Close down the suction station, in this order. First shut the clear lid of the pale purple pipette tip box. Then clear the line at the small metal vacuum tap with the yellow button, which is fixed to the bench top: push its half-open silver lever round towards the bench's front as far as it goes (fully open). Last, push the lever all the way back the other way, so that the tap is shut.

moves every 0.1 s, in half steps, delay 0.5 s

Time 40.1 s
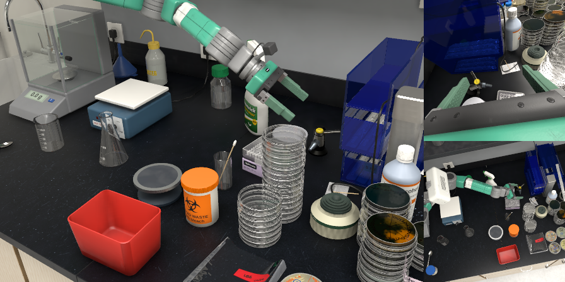C530 R548622499574557465458500409110e457575591

hold
hold
hold
hold
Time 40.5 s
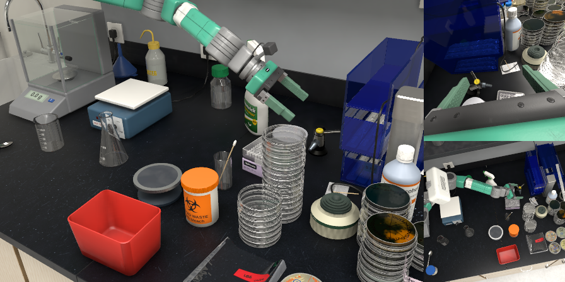C530 R548622499574557465457500409110e457575591

done
